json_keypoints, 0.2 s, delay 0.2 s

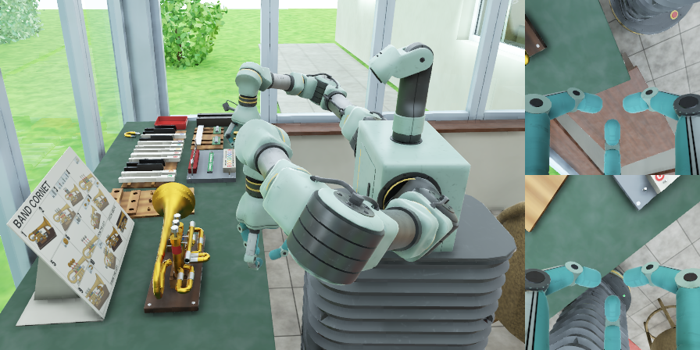R 410 -467 179, 10 -4 -99, -92 -39 -8, 28, tips 0 -22 133, 19 10 133, -19 11 132. L 339 220 217, 0 -1 -100, -98 -17 0, 26, tips 0 21 133, 18 -10 133, -18 -10 133. Base. Camera 331 938 735, 1 -90 -43, -100 -1 0
{"right": {"points": [398.0, -461.9, 298.1, 432.2, -457.0, 180.7, 388.0, -476.0, 176.9], "thumb": [0.0, -22.3, 132.6], "index": [19.3, 10.5, 132.8], "middle": [-19.2, 11.2, 132.3]}, "left": {"points": [338.8, 220.4, 336.7, 316.2, 215.7, 216.8, 361.2, 223.7, 216.7], "thumb": [0.0, 21.2, 132.6], "index": [17.8, -10.3, 132.7], "middle": [-17.9, -10.5, 132.6]}, "base": [0.0, 0.0, 0.000]}

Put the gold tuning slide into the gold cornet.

{"right": {"points": [398.1, -462.3, 297.8, 432.3, -457.4, 180.4, 388.0, -476.5, 176.7], "thumb": [0.0, -21.4, 132.6], "index": [19.1, 9.9, 132.4], "middle": [-19.3, 11.3, 132.2]}, "left": {"points": [338.9, 219.9, 336.8, 316.4, 215.4, 216.8, 361.0, 223.3, 216.7], "thumb": [0.0, 20.8, 132.5], "index": [17.7, -10.4, 132.5], "middle": [-18.1, -10.3, 132.6]}, "base": [-10.1, -101.6, 0.118]}
